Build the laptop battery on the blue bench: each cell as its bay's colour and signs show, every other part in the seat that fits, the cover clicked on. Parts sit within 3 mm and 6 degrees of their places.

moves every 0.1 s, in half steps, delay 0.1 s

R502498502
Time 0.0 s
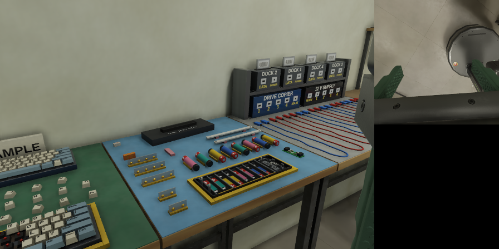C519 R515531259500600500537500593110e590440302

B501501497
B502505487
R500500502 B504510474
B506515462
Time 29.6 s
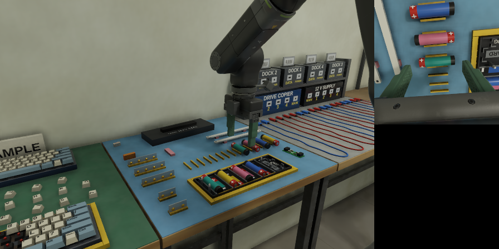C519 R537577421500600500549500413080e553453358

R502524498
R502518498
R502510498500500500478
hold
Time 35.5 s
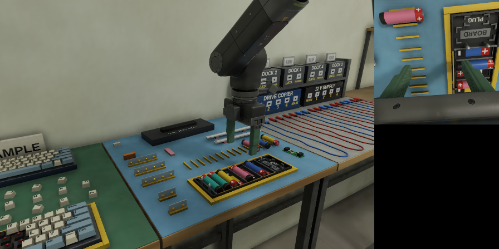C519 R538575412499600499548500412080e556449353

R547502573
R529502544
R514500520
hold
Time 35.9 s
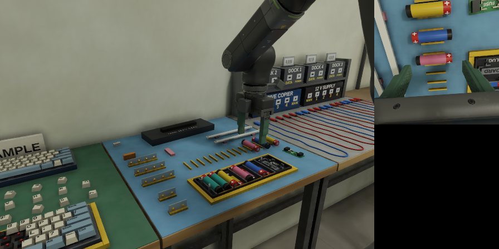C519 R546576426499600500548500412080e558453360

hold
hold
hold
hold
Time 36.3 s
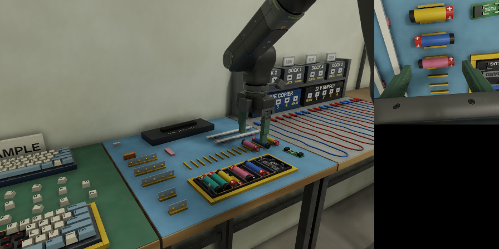C519 R547576426500600500548500412080e558453360

R498498498
hold
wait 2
R500508496
R498520496
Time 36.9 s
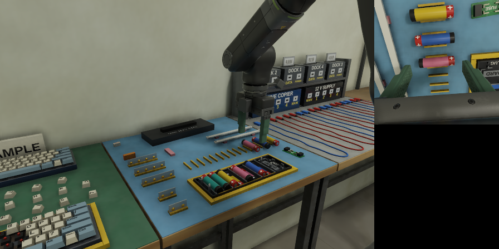C519 R546576426500600500548500412080e558453361

R498526496
R500524498
R502516498
R502508498500500500478
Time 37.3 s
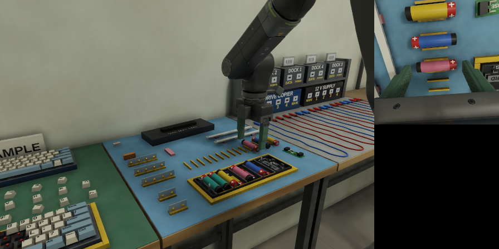C519 R546581426500600500548500412080e557455363

R500502498
hold
hold
hold
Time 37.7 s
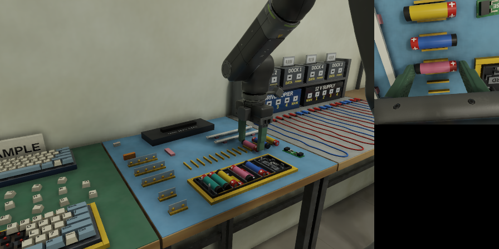C519 R546582426500600500548500412064e556455364

hold
R500496498
R500482498
R500466498502496500500
R500458496500480500500
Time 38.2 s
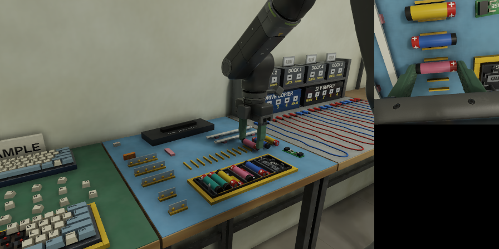C519 R546578426500600500549500413064e557454362

R500460490500458500500
R496474480500428500500
R491490468500404500500
R487498456500392500500
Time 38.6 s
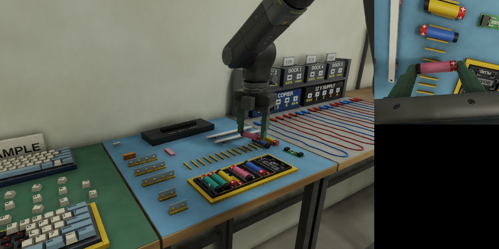C519 R545573422500600500585500447064e559450356

R487500446500388500500
R485498440500388500500
R483498436500388500500
R483498436500388500500
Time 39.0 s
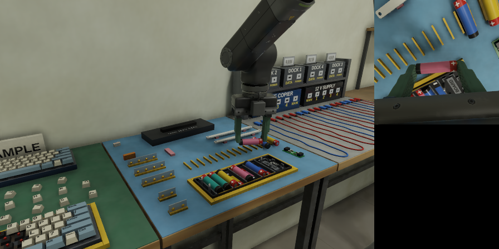C519 R541573410500600500596500527064e558447349

R483500436500388500500
R483502436500386500500
R485502436500386500500
R485504440500388500500
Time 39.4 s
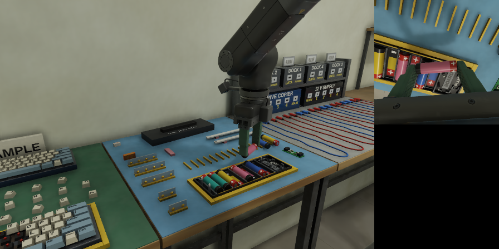C519 R538573397500600500544500590064e558444340

R487504446500388500500
R489504460500392500500
R494504472500404500500
R496504482500432500500
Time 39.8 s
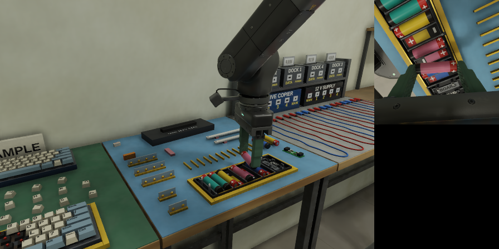C519 R535575388500600500468500595064e558443336

R498502492500462500500
R500500496500484500500
hold
hold
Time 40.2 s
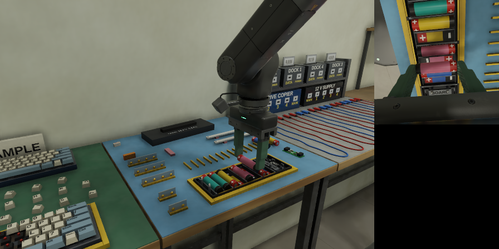C519 R535575387500600500452500587064e558443335

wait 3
R502498502
hold
R502500500
hold
hold
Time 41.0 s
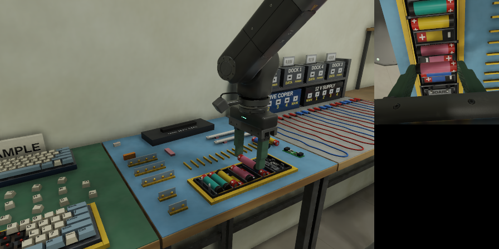C519 R535575387500600500452500588064e558443336

R500508500
R500518500
R500522500
R500522500
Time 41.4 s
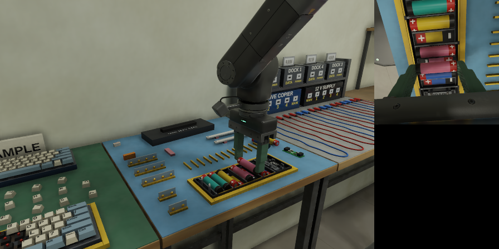C519 R535578387500600500452500588064e556444338

R502516498
R502508498
R500504500
R500502500500500500512
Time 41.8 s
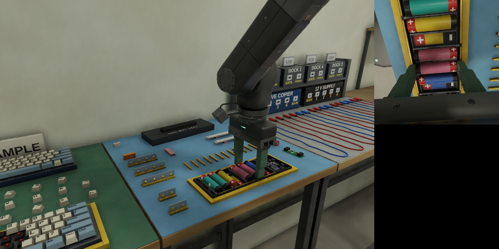C519 R535581387500600500452500588064e554445340

hold
hold
hold
hold
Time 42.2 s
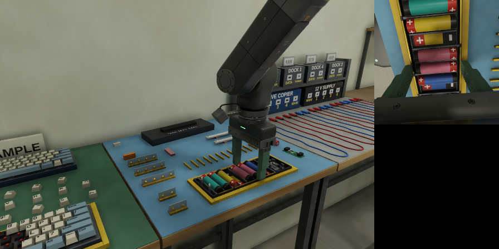C519 R535581387500600500452500588076e554445340

hold
R502496498
R502482498
R502470502500500500504
R508468520
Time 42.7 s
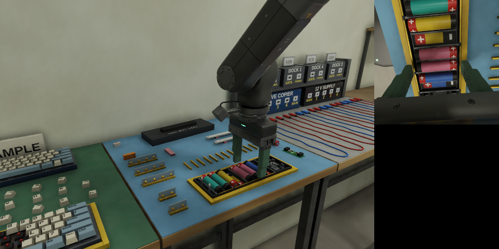C519 R535578387500600500452500588076e556444338

R521478540
R535488573
R548496601
R554502617500498500500
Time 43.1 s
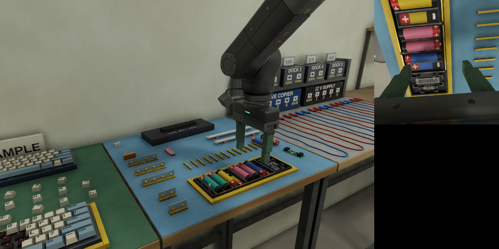C519 R542575402500600500452500588080e559445345

R556502621
R554502615
R550502601
R533502567
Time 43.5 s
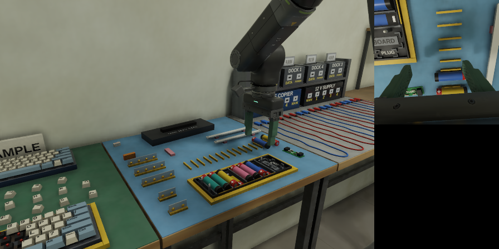C519 R553575426499600500451500587080e561452361

R517502534
R506500512
R502498502
hold
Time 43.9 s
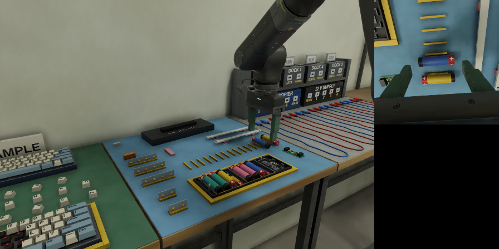C519 R556576431500600500451500587080e562454364

hold
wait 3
R498498496
hold
hold
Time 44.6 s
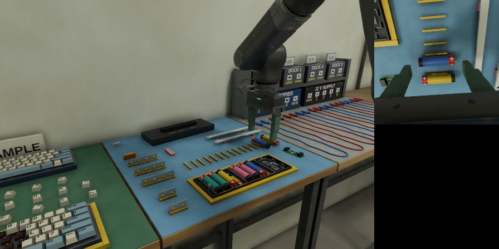C519 R555576431500600500451500587080e562453363

hold
R500508498
R500520500
R500526500
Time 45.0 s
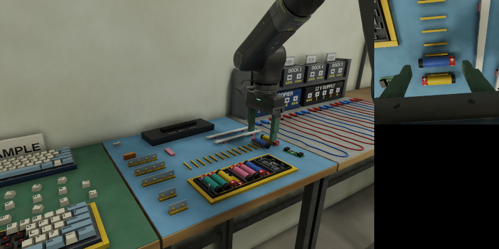C519 R555578431500600500451500587080e562454365

R500524498
R500516496
R500508498500502500478
hold
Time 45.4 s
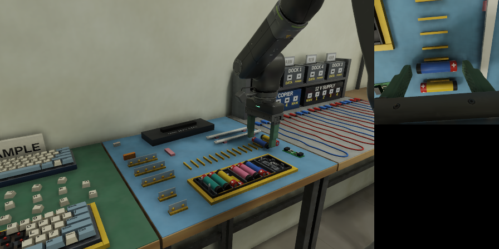C519 R555582431500600500451500587080e561456367

R500500500500500500500
hold
R500496498
R500482498
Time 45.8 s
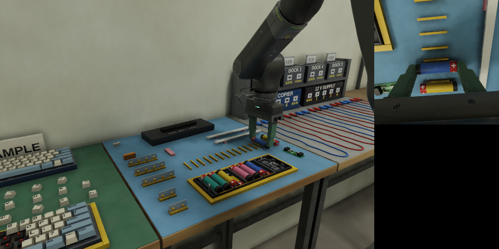C519 R555582431500600500451500587064e561456367

R500466498500504500500
R500456496500520500500
R498460490500540500500
R496476480500570500500
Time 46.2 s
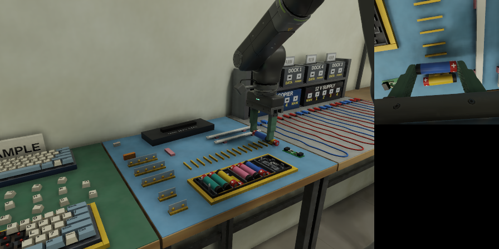C519 R555574430500600500465500594064e562453362

R491492468500594500500
R489498456500608500500
R487498446500612500500
R485498440500612500500
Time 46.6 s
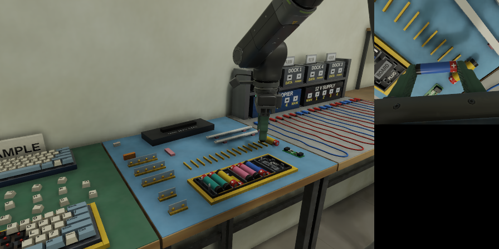C519 R553573422500600500539500592064e562450356

R483498438500612500500
R483498436498614500500
R485500434498614500500
R485500434500614500500
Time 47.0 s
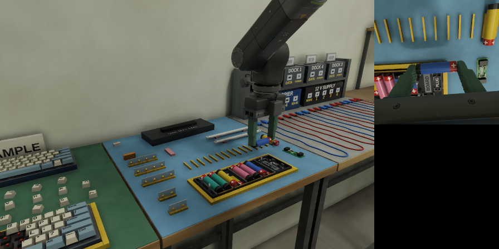C519 R549573409500600500595500532064e562446348

R485502436500614500500
R485504442500614502500
R485506450500612502500
R489506460500608500500
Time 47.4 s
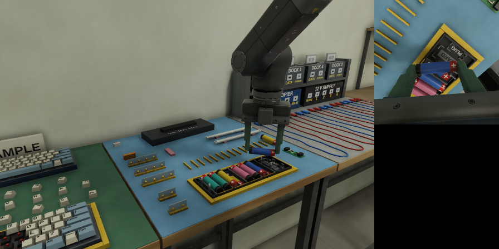C519 R545574396500600500587500451064e561443341

R493504470500598500500
R498502482500570500500
R500500492500540500500
R500500496500516500500
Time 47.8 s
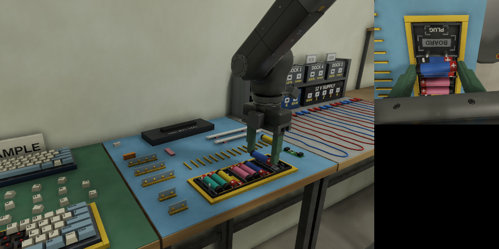C519 R545575392500600500550500414064e561443339

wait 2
R500498500500500500500
R500500500
R500508500
R502518500500502502500
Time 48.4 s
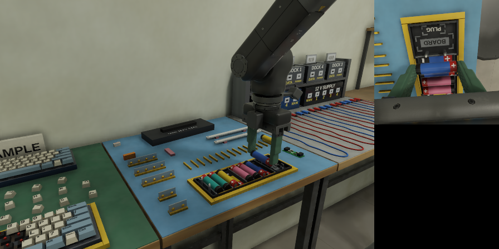C519 R544575392500600500549500413064e561443339

R502522500
R502522498500500500500
R500516498
R500510498
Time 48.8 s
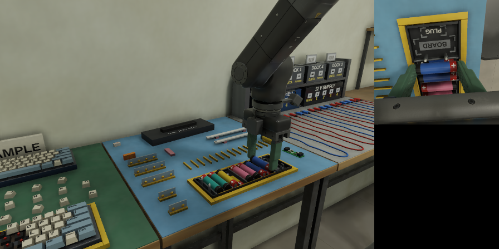C519 R545580392500600500548500412064e558445343

hold
R500502500500500500512
hold
hold
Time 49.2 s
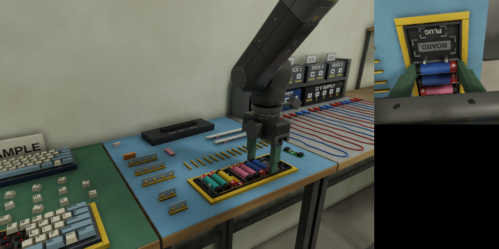C519 R544581392500600500548500412064e558445343

hold
hold
hold
R502496498
R502482498
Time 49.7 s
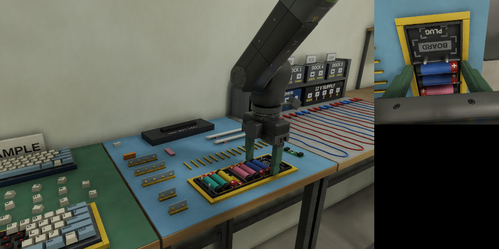C519 R544581392500600500548500412076e558445343

R502468502500500500504
R508468518
R519478538
R533490571
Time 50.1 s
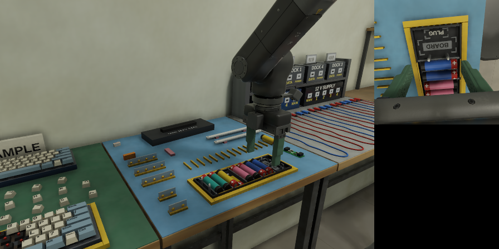C519 R546575396500600500548500412079e561444342

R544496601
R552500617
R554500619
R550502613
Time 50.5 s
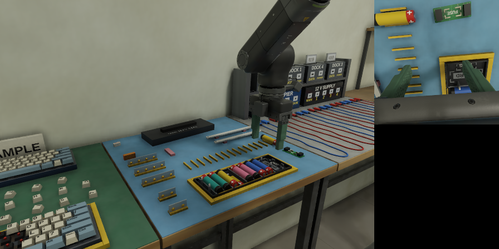C519 R557575420500600499548499412080e564449356

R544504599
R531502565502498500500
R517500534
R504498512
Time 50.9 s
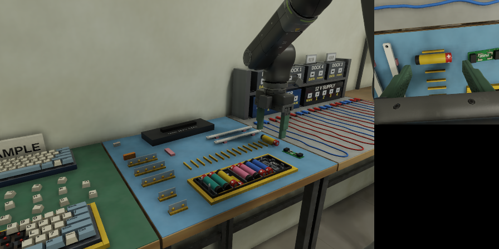C519 R564576435499600500549500413080e566455367

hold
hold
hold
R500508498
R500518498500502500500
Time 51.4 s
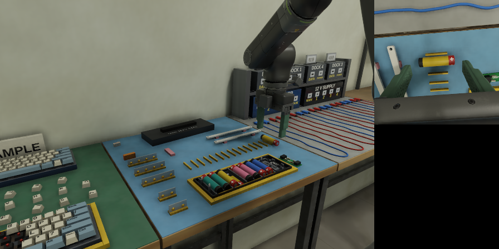C519 R564576436500600500549500413080e566455367

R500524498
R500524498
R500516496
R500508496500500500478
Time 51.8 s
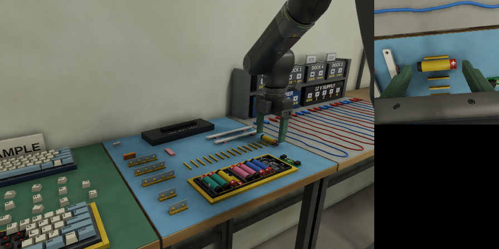C519 R564581436500600500548500412080e565457370

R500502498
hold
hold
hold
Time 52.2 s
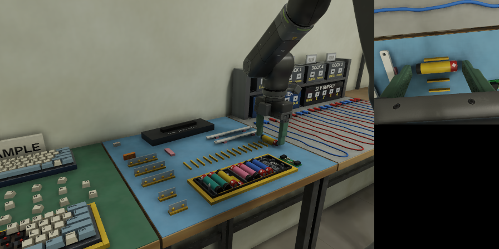C519 R564582436500600500548500412065e565458371

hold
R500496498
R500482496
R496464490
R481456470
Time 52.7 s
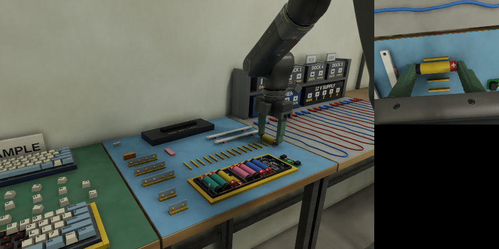C519 R564579436500600500548500412064e565456368

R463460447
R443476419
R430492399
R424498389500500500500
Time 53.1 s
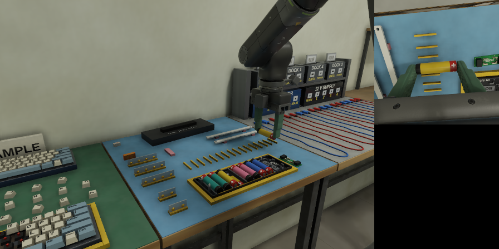C519 R554573423500600500548500412064e562449355

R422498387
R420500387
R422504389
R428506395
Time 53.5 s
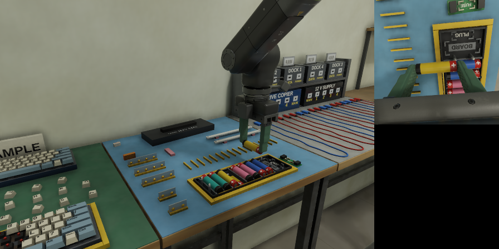C519 R537573399500600500548500412064e557444340

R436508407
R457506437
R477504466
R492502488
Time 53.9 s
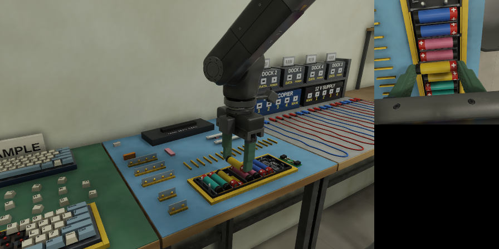C519 R526575382500600500548500412064e554443333

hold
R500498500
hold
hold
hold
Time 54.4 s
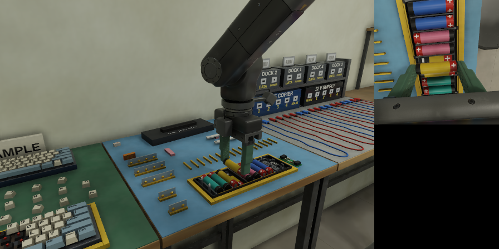C519 R525575382500600500548500412064e554443333

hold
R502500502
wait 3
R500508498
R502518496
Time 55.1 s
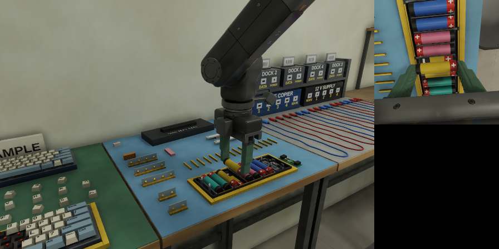C519 R525575382500600500548500412064e554443334

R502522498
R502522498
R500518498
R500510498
